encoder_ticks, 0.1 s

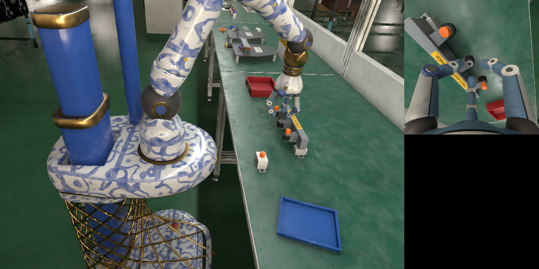R joints -8 19 16 108 -5 52 -96, 456 160 894, 1 2 -100, -54 84 1, 36, tips 0 -26 146, 23 13 147, -22 13 146. Torso joints 444. Base. Camera 178 -663 1362, 0 82 -57, 100 3 4
1951,2269,2225,3279,1986,2644,954,36,0,-26,146,23,13,147,-22,13,146,444,0,0,2048

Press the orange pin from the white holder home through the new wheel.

1966,2248,2226,3291,1994,2655,937,31,0,-24,146,20,11,146,-20,11,146,444,0,0,2048
